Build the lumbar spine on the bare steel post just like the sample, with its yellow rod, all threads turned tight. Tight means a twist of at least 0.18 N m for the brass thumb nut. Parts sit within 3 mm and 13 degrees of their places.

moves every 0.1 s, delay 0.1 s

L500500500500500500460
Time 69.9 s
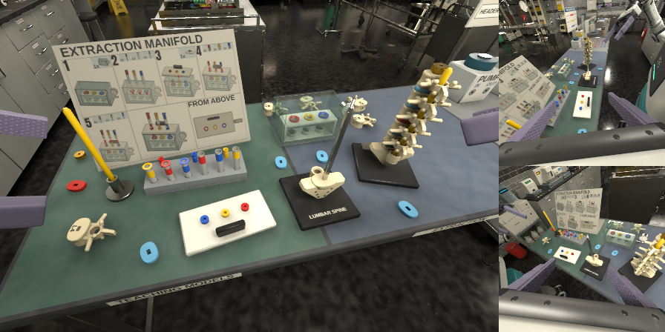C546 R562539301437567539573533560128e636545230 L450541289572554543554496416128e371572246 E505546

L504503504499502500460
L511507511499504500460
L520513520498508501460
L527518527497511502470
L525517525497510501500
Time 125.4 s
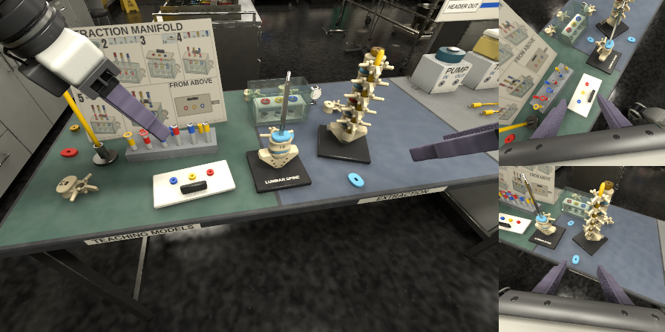C546 R581568325475579557592500540075e637540227 L453562332529590532575500433076e375530273 E505546

L451514503500518501500
L451516503500518501500
L451517503500519501500
L451518503500519501500
L451519502500519501500
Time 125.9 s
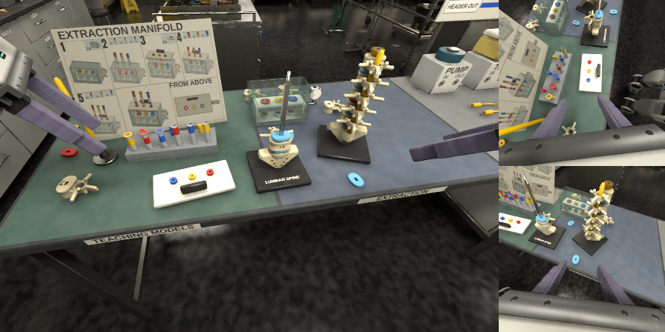C546 R581568325475579557592500540075e637540227 L426570333538591519547500412076e367536258 E505546

L452520502500519501500
L453522502500519501500
L453524502501519502500
L458526501501517502500
L466528501500514502500
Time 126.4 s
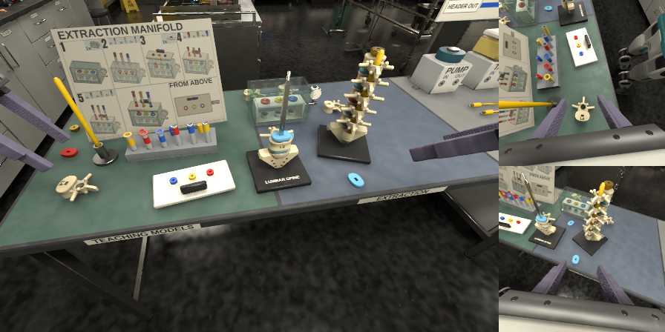C546 R581568325475579557592500540075e637540227 L399581334542591505513500401076e367538257 E505546

L477526501500511501500
L488521501501506501500
L496517500501502501500e499500500
L500514500500501501500e499498498
L501510500e500500499
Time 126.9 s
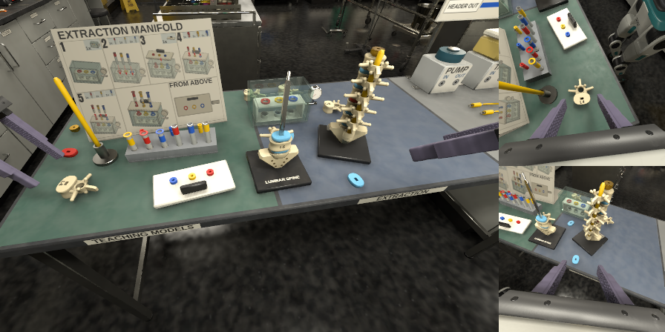C546 R581568325475579557592500540075e637540227 L388594334541591499496500400076e368540260 E505546

L501506500
L501503500
hold
hold
hold
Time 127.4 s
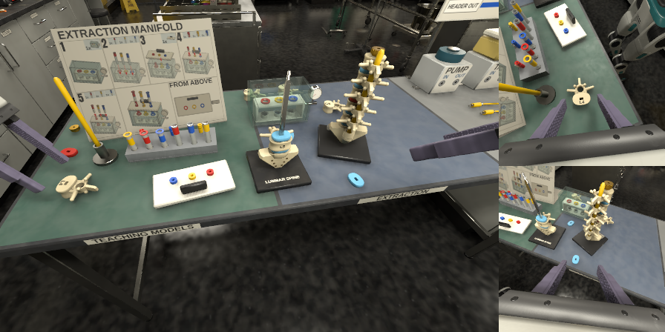C546 R581568325475579557592500540075e637540227 L389597334541591498496500400076e368540260 E505546

L502507501
L505514501
L507521501
L506523501
L505520500
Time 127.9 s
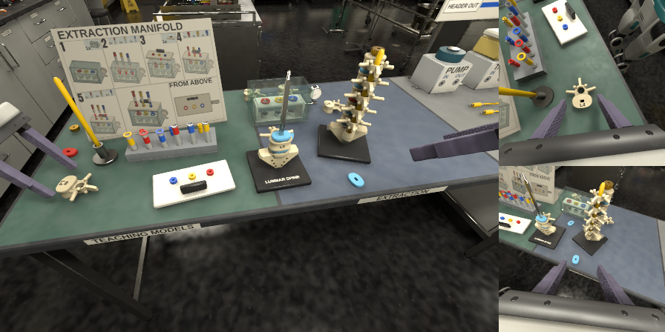C546 R581568325475579557592500540075e637540227 L391604334541591498496500400076e368541261 E505546

L503513500
L502507500
L501503500
hold
hold
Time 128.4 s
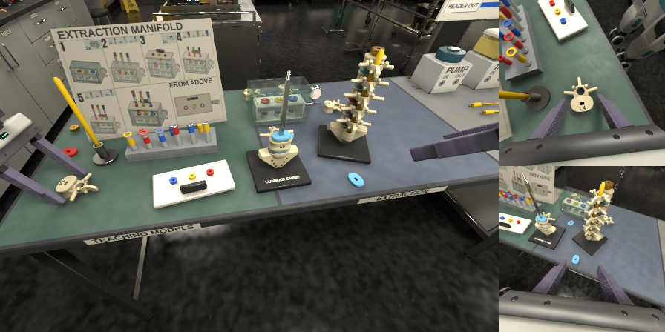C546 R581568325475579557592500540075e637540227 L392609335541591498496500400076e368543261 E505546

hold
L500500500500500500460
L500500500500500500460
L500500500500500500460
L500500500500500500460
L500500500500500500460
L500500500500500500490
L500494500500500500490
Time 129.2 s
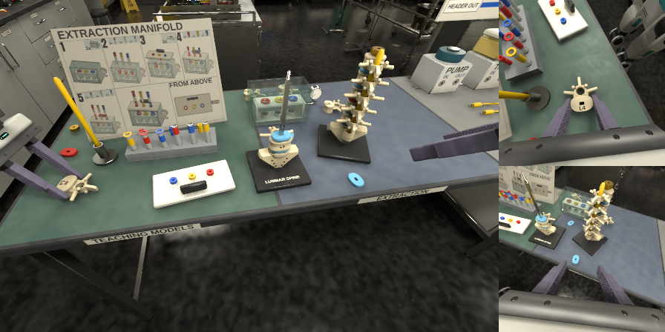C546 R581568325475579557592500540075e637540227 L392609335541591498496500400049e368543261 E505546

L501484500500499500490
L507472500500496500500
L516462501500492500500
L525458501500487500500
L532458501500484500500
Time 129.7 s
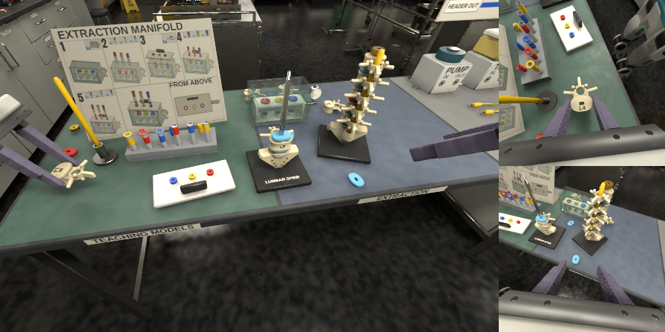C546 R581568325476579557592500540075e637540227 L396598335540591501502500400049e367541259 E505546

L535461502500483500500
L537464503500482499500
L538467505500481499500
L539470505499481499500
L540471507499482499500e507490514
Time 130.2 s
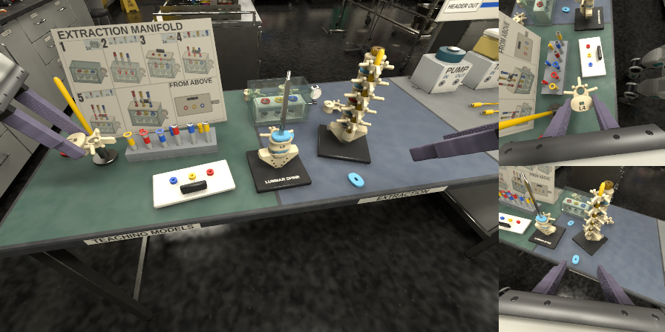C546 R581568325476579557592500540075e637540227 L417576337537592516538501407049e367537258 E505546

L541473508500482500500e510490521
L542474510500481500500e514490526
L543476511500481499500
L544477512500482499500
L545479512500482500500
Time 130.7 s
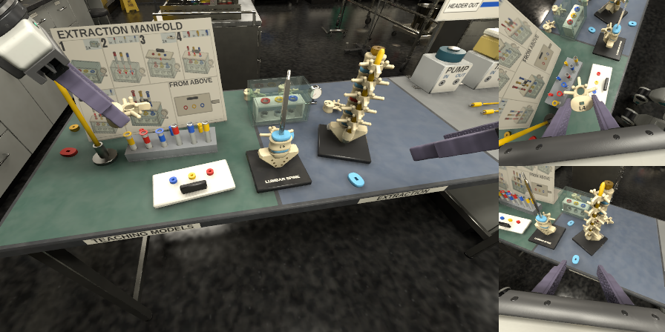C546 R581568325476579557592500540075e637540227 L440561342529592527567501426049e374531271 E505546

L546480513500481500500
L546481513500481500500
L547481512500482500500
L547482511500482499500
L548483510501482499500e545475522
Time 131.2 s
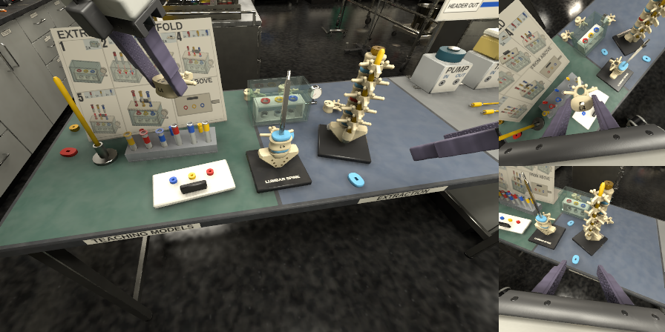C546 R581568325476579557592500540075e637540228 L466550348518592535589501453049e392521289 E505546

L548483508501482500500
L548483506501481500500
L548484505501481499500
L548484505501482499500
L548486503501482500500
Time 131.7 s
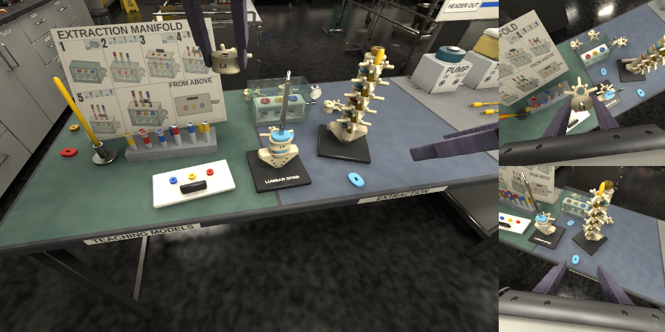C546 R581568325476579557592500540075e637540227 L492541352505592539599500488049e421509299 E505546

L549488501501482500500
L548491500501483500500
L538497500501486500500
L525504500502491500500
L512508501501496499500
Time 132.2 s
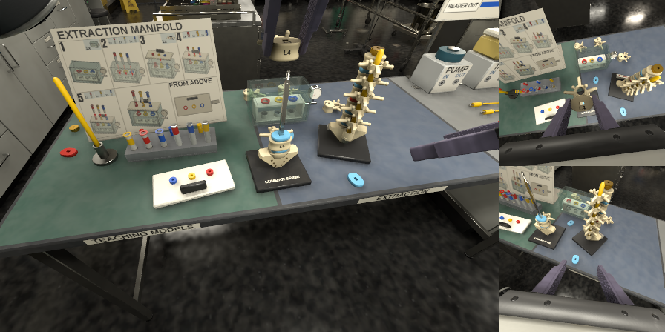C546 R581568325476579557592500540075e636540228 L515537353492592539598501518049e456502296 E505546

L504509501
L501507500
L501504500500500500500
hold
hold
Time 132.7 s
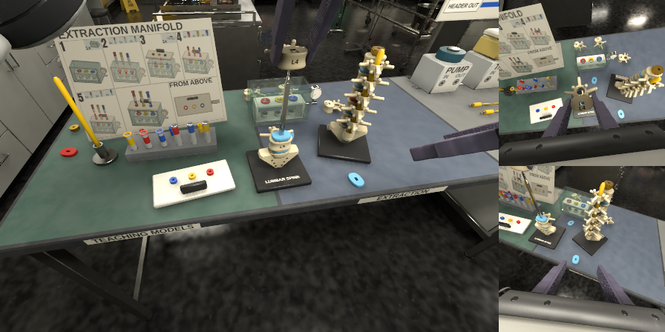C546 R581568325475579557592500540075e637540227 L518541353492591539598500521049e459503296 E505546

hold
hold
L499503499501499500500
L499505499
L499505500
L499504500
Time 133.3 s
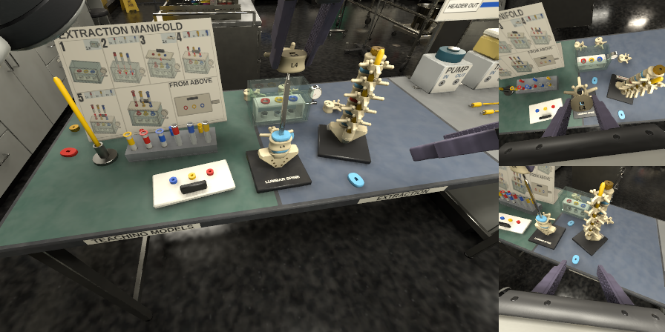C546 R581568325475579557592500540075e637540227 L518542353491591540598500521049e458504297 E505546

L499503501
L500501502
L501501499
L501501496
L500501498
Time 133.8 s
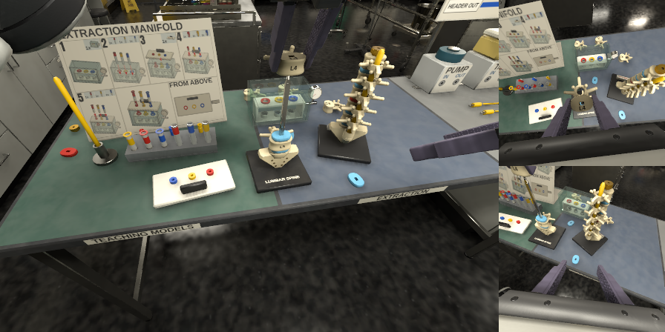C546 R581568325475579557592500540075e637540227 L518543353491591540598500521049e458504297 E505546

L500501500
L500501501
L500502502
hold
hold
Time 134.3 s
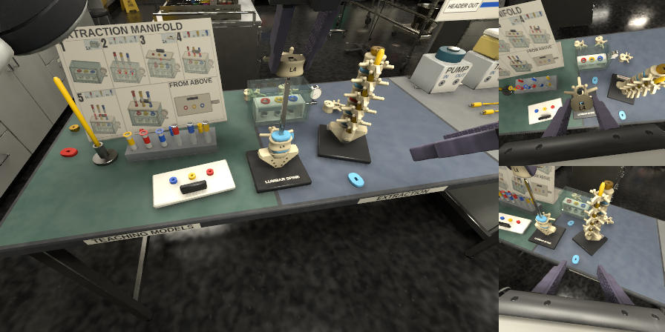C546 R581568325475579557592500540075e637540227 L517544353491591540598500521049e458505297 E505546

hold
L500503500499500500500
L500506500498499500500
L500509500498498500500
L500509500499498500500
L500507500500498500500
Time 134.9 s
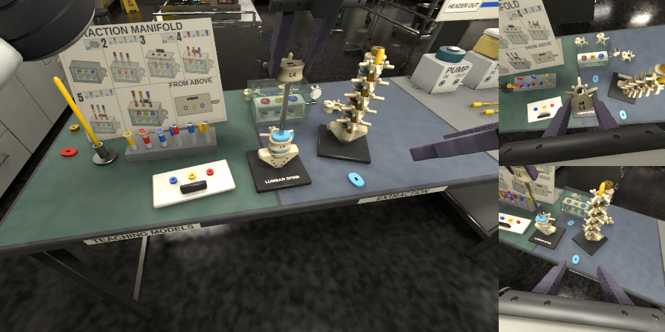C546 R581568325475579557592500540075e637540227 L517547353490592538597501523049e458506298 E505546

L499505500500500500500
L500503499500503500500
L500501499500505500500
L500501499500502500500
L500503500500499500500
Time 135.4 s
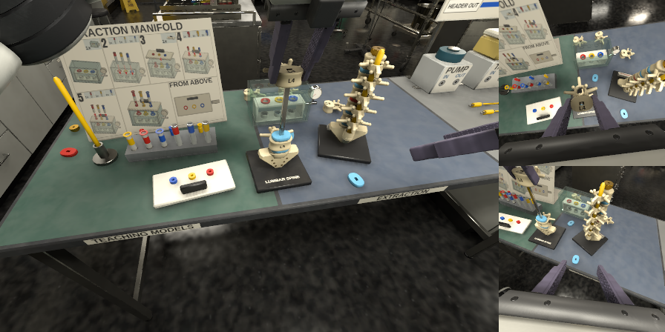C546 R581568325475579557592500540075e637540227 L517549353492592538598501520049e457507299 E505546

L500502500500498500500
hold
hold
L500500500
L500502500
L500513500501500500500
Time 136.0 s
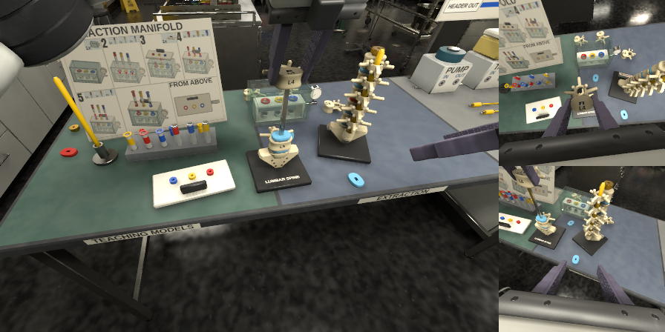C546 R581568325475579557592500540075e637540227 L517550353491592538598500522049e457508299 E505546

L499525500502500501500
L499538500502500500500
L499547500501500500500
L499547500
L499541499
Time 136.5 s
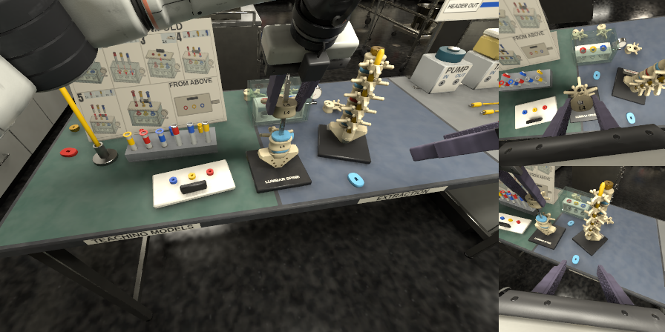C546 R581568325475579557592500540075e637540227 L517568353491591540598500522049e452515303 E505546

L499528499
L499516500
L499507500
L499503500
hold
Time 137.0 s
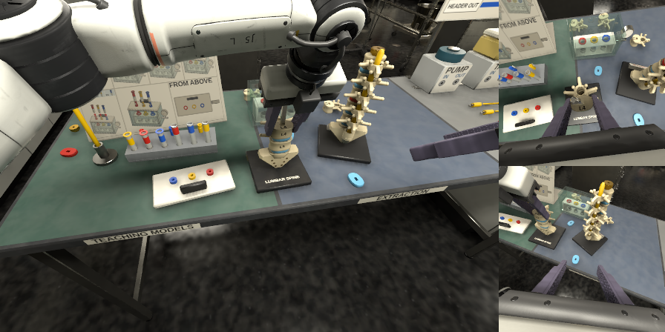C546 R581568325475579557592500540075e637540227 L517579353491591540598500522049e451521305 E505546

hold
L499501500500500501524
hold
hold
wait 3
L501494497
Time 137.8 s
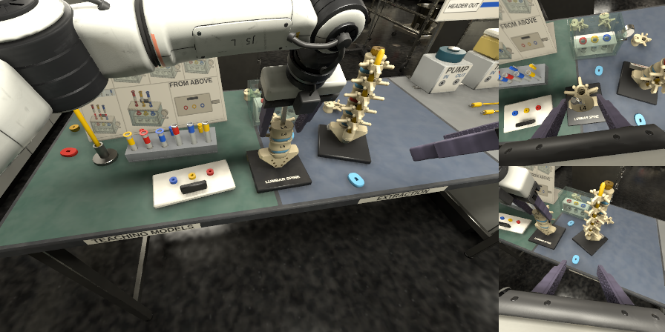C546 R581568325475579557592500540075e637540227 L517580353490591540598501522073e451521304 E505546

L502484493
L499474489500501499500
L494469485500502499500
L486471485500504500500
L478476486500507500500
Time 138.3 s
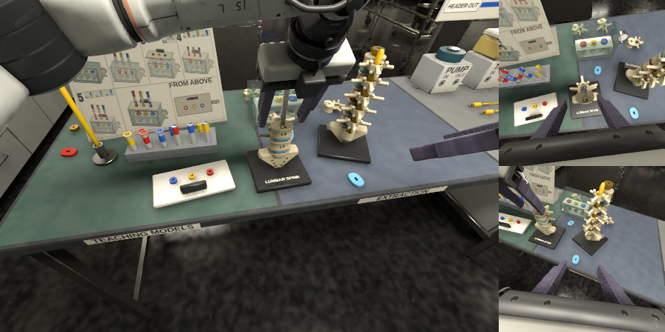C546 R581568325475579557592500540075e637540227 L515568347492591541598500519073e449516304 E505546

L469482487500509500500
L459487488500511500500
L452492490500512500500
L450494492500512500500
L450497493500511500500
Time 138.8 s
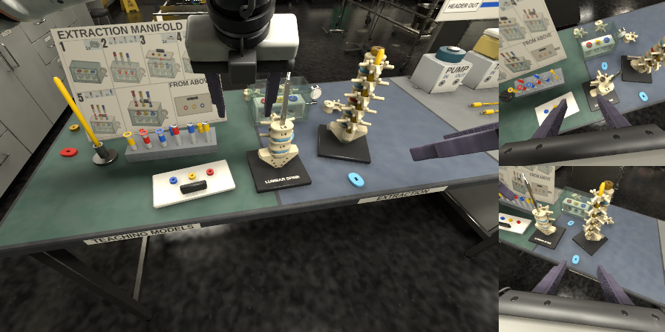C546 R581568325475579557592500540075e637540227 L495560341501590543600499500073e424513302 E505546

L450500494499510500500
L449502496499509500500
L449502498500508500500
L449503500501507500500
L449504501501506500500
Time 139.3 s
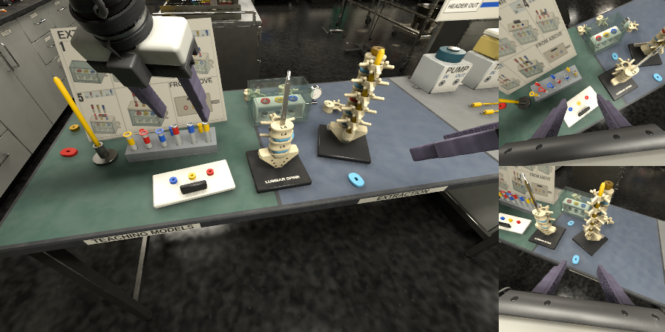C546 R581568325475579557592500540075e637540227 L470560339509590543599498483073e394520290 E505546

L449505503501505499500
L449505504501503499500e467512463
L449507506501502500500
L449507507501501500500
L449509509501500499500
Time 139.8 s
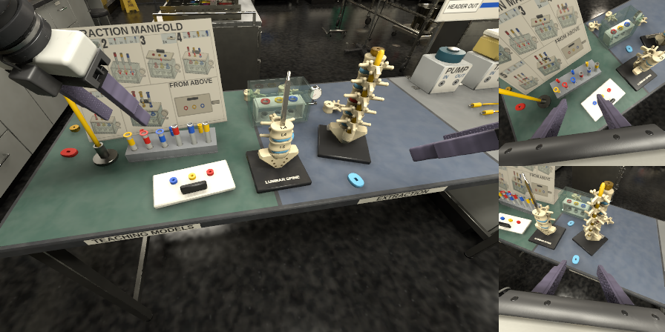C546 R581568325475579557592500540075e637540227 L439563341514589544597497474073e374528270 E505546

L450510510502500499500
L450511511502500500500
L451511512502499500500
L452513513503499500500
L452514514503499500500
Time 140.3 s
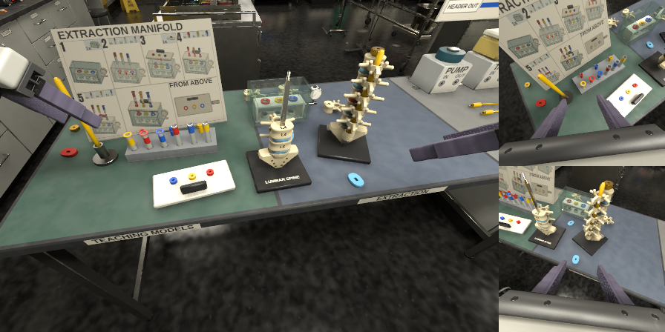C546 R581568325475579557592500540075e637540227 L411569347516587547597496474073e366534254 E505546

L452516515503499500500
L454518516503499501500
L455520517503499501500
L456521518504499501500
L458524519504499501500
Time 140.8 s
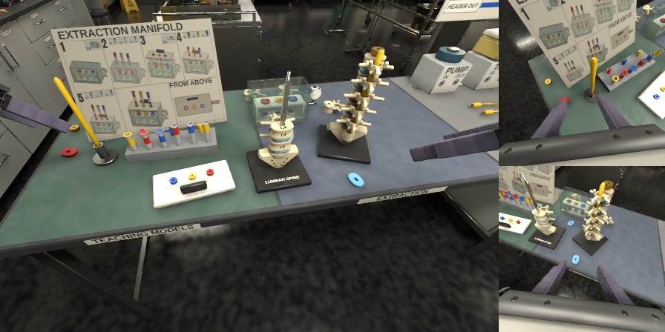C546 R581568325475579557592500540075e637540227 L385579355515584552597498475073e364537248 E505546

L463528520503499501500
L473529518503500500500
L484528514
L492523510501499501500
L498519507
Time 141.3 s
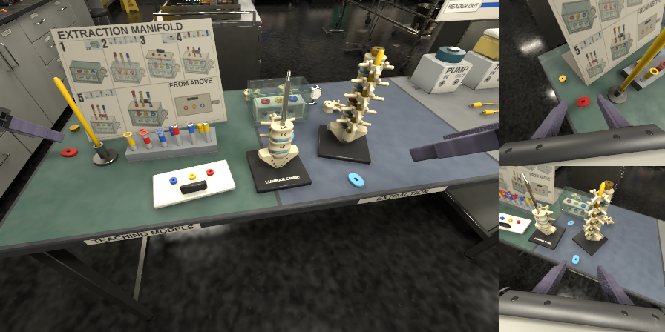C546 R581568325475579557592500540075e637540227 L370594364515582556597499476073e365539251 E505546

L500513504
L501507502
L501503501
hold
hold
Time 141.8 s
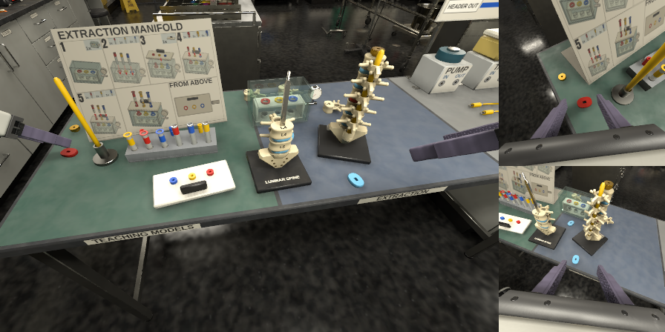C546 R581568325475579557592500540075e637540227 L370599366513582556597500476073e365540253 E505546

hold
L502504501500498500496
L504510503500495500500e500498503
L505517506500494500500
L504519507500495500500
L502518505
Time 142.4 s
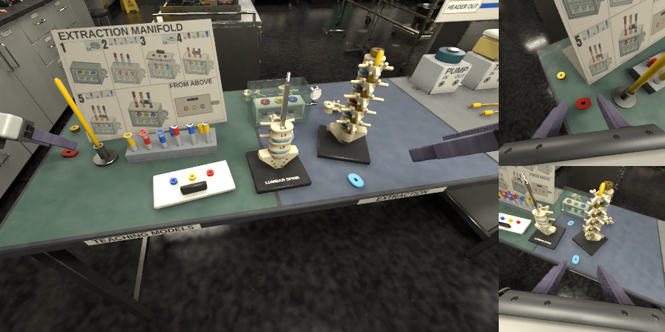C546 R581569325475579557592500540075e637540227 L371604368510582557598500482069e366541255 E505546

L501514504
L500508502
L500503501
hold
hold
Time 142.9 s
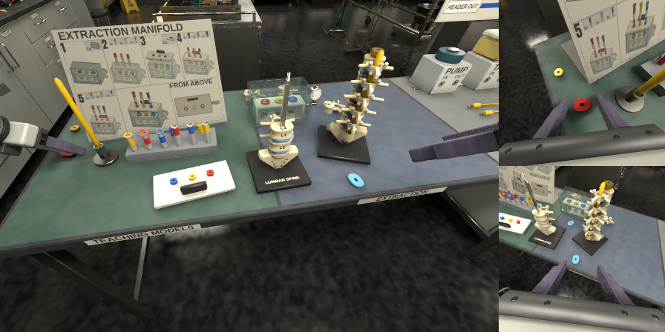C546 R581569325475579557592500540075e637540227 L372610369509582557599500484069e367542257 E505546

hold
L500500500500500500460
L500500500500500500460
L500500500500500500460
L500500500500500500460
L500500500500500500460
L500500500500500500490
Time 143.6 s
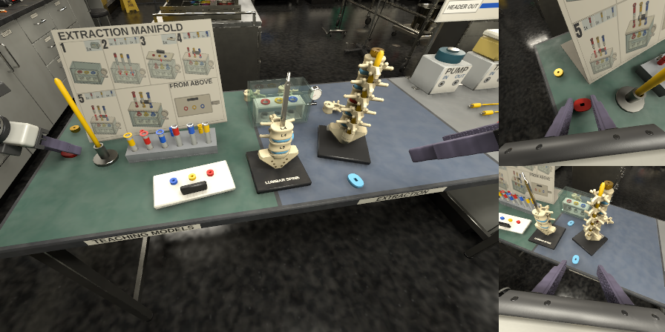C546 R581569325475579557592500540075e637540227 L372610369509582557599500484043e367542257 E505546

L500495500500500500490
L501485499500500500490
L505475494500499500500
L511467487
L517464479499498500500
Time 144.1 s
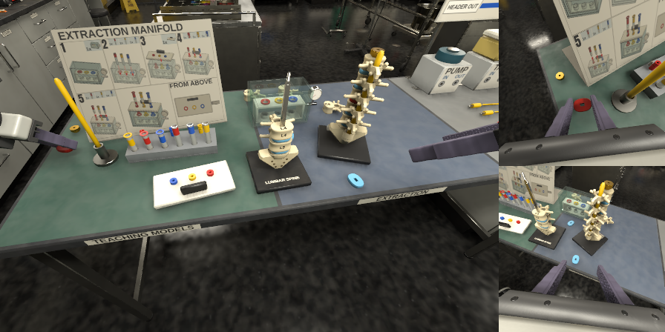C546 R581569325475579557592500540075e637540227 L373602367508582557599500485043e366541255 E505546

L524464473499498499500
L531467471499498499500
L535469473499497500500
L539471477498497500500
L544473482499497499500
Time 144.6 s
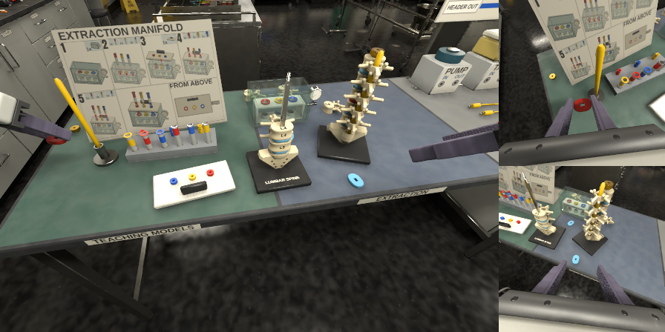C546 R581569325475579557592500540075e637540227 L387585355506582557599500489043e363537245 E505546

L548475488499498499500
L549477494499498499500
L550478499500498500500
Re501500500 L551480502501498500500e513489536
L552481504500498500500e517484539
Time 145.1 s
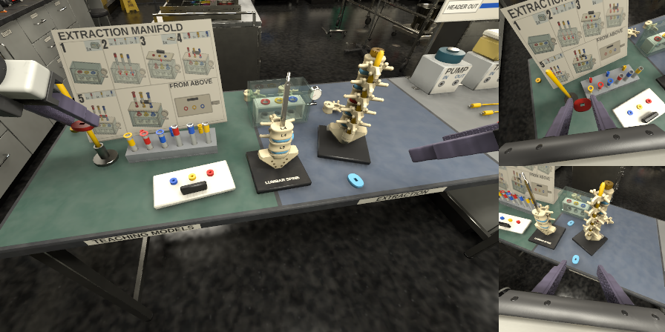C546 R581569325476579557592500540075e637540227 L412571349503583556600500494043e366536254 E505546

L551481506500498499500
L551483507501497499500
L551483507
L552482506501498500500
L552482506501497500500
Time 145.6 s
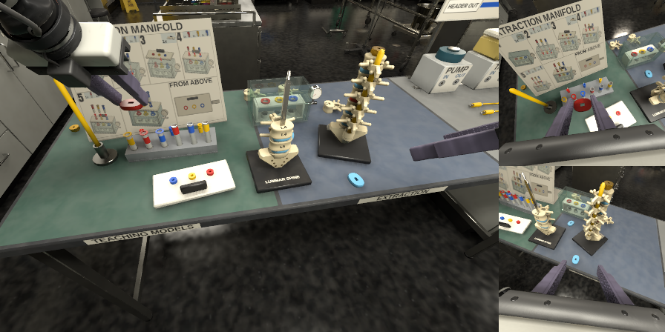C546 R581568325476579557592500540075e637540228 L443559352501582557600499499043e378527277 E505546

L551483506501497500500
L551483505501497500500e544480529
L551483503500497500500e547479525
L552482502500497500500e549480521
L552482501501497500500
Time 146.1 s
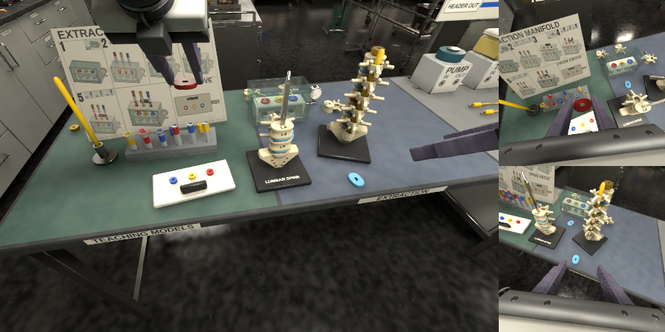C546 R581568325476579557592500540075e637540228 L472550355497582557600500506043e402517295 E505546

L551483500501497500500
L551483499500497499500
L552483498500496499500
L552484497501496500500
L553487496501497500500
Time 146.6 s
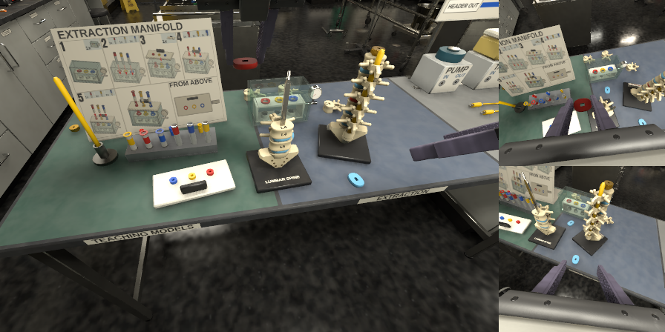C546 R581568325476579557592500540075e637540228 L500540354492582557599500513043e432508301 E505546

L544492497500497500500
L529500498
L515506500501499499500
L506508500
L502506500
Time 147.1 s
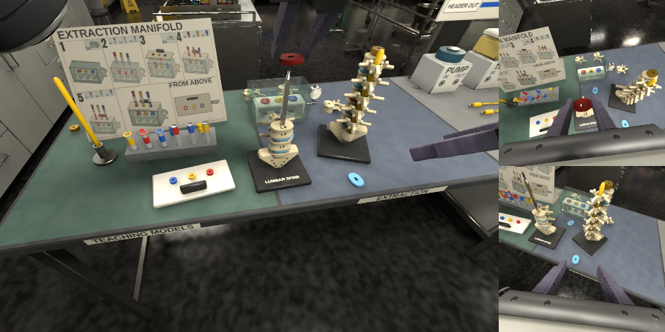C546 R581568325476579557592500540075e637540228 L518539353490582557598500518043e454505298 E505546

L500504500
hold
hold
hold
hold
L500503501499498501500
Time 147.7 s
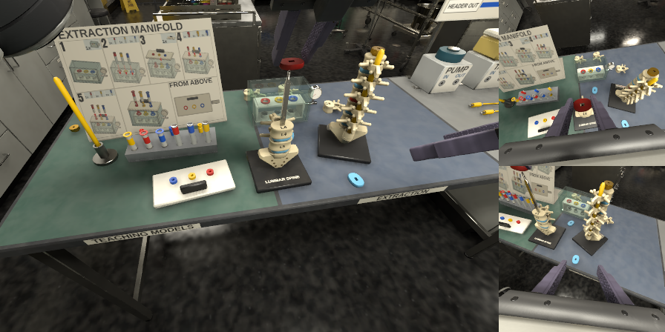C546 R581568325475579557592500540075e637540227 L518541353490582557598500518043e454506299 E505546

L499506501499497501500
L500506501
L500504501
L499502501
L499501502
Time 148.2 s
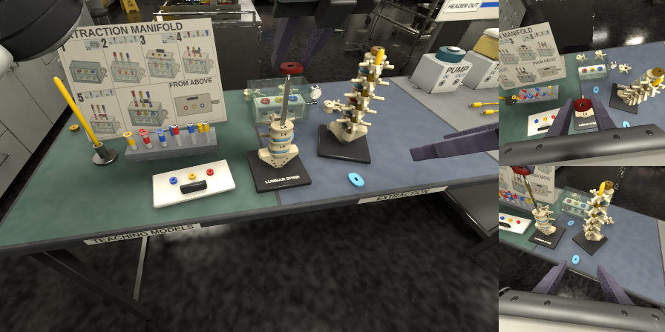C546 R581568325475579557592500540075e637540227 L518543354488582556598501520043e455507299 E505546

L500501499
L501501497
L501501498
L500501501
L500502502
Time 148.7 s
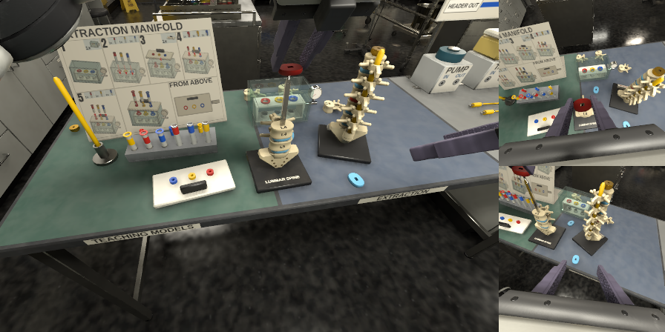C546 R581568325475579557592500540075e637540227 L518543353488582556598501520043e455507299 E505546

L500502502
hold
hold
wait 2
L500504500496500499500
L500507500493499498500
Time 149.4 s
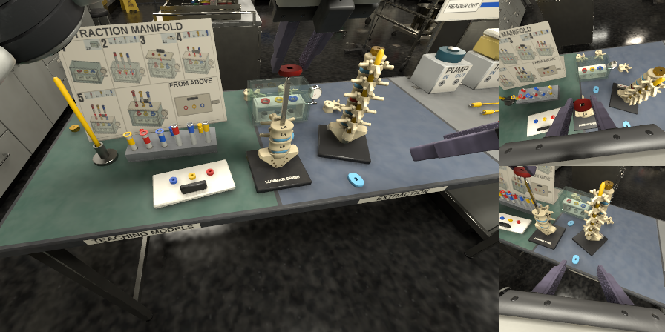C546 R581568325475579557592500540075e637540228 L518544354488582556598501520043e455507299 E505546

L500509500495497499500
L499509500499495500500
L499508500
L500505500
L500503500500505500500
